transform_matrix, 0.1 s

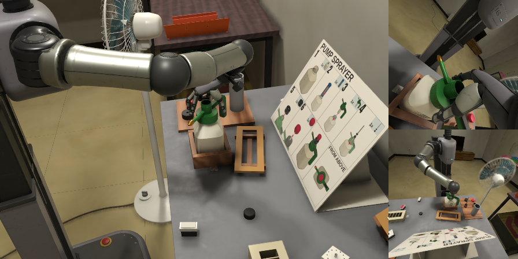R 463 -109 153, 0 0 -100, -88 47 0, 81, tips 12 -9 103, 20 85 106, 5 88 105, -8 34 55. Base. Camera 131 -1023 796, 24 77 -59, 93 -35 -8
matrix: -0.466 -0.885 0.001 0.463 -0.885 0.466 0.005 -0.109 -0.005 0.002 -1.000 0.153; gripper: 0.081; thumb: 0.012 -0.009 0.103; index: 0.020 0.085 0.106; middle: 0.005 0.088 0.105; ring: -0.008 0.034 0.055
base: 0.000 0.000 0.000

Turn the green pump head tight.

matrix: -0.467 -0.884 0.002 0.462 -0.884 0.467 0.003 -0.110 -0.003 0.000 -1.000 0.153; gripper: 0.069; thumb: 0.012 0.003 0.104; index: 0.020 0.079 0.106; middle: 0.005 0.080 0.105
